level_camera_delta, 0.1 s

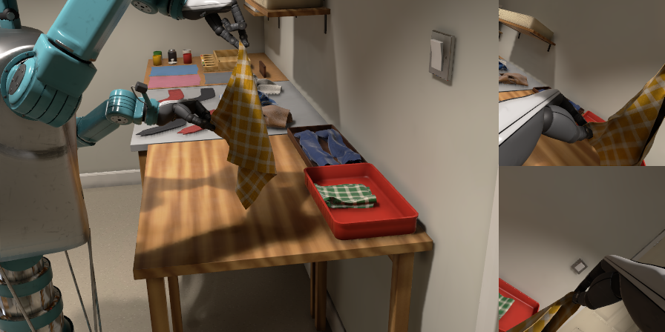R -23 190 1203, 53 84 -16, 84 -54 -8, 0, tips 14 41 125, 16 52 126, 6 45 63. L -104 397 1289, 79 37 -48, -55 10 -83, 0, tips 15 -39 126, 16 -53 126, 7 -45 63. Base. Camera 603, -1 37 93, 100 3 0

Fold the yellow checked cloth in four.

R504502499500487503501t502513496i502487495m500500500 L488494505507500507501t501485495i502513496m500500500 B500500500
